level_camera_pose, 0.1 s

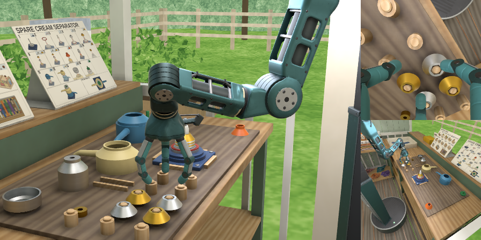R -35 402 1019, 0 100 0, 2 0 -100, 70, tips 0 -43 153, 38 22 153, -38 22 153. Base. Camera 491, 0 26 97, 100 0 0
R491600505500600500502500400070t500500500i500500500m500500500 B500500500

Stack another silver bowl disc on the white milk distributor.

R494604497500600499502499400070
